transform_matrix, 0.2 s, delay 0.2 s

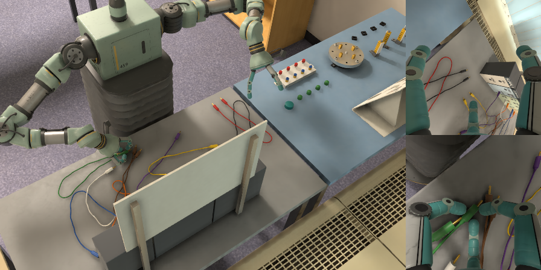R 303 -174 860, 4 58 -82, 90 34 28, 25, tips 0 -21 132, 17 9 132, -18 11 132. L 509 380 1099, 73 -9 -67, 67 -7 74, 142, tips 0 82 147, 71 -41 147, -71 -41 147. Base. Camera 1300 -538 2317, -49 37 -79, 57 82 3
right matrix: -0.440 0.897 0.042 0.303 0.744 0.339 0.576 -0.174 0.502 0.284 -0.817 0.860; gripper: 0.025; thumb: 0.000 -0.021 0.132; index: 0.017 0.009 0.132; middle: -0.018 0.011 0.132
left matrix: 0.108 0.671 0.733 0.509 0.994 -0.065 -0.087 0.380 -0.011 0.739 -0.674 1.099; gripper: 0.142; thumb: 0.000 0.082 0.147; index: 0.071 -0.041 0.147; middle: -0.071 -0.041 0.147
base: 0.000 0.000 0.000

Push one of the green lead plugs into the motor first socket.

right matrix: -0.440 0.897 0.042 0.302 0.745 0.339 0.575 -0.175 0.502 0.285 -0.817 0.872; gripper: 0.027; thumb: 0.000 -0.022 0.132; index: 0.018 0.011 0.133
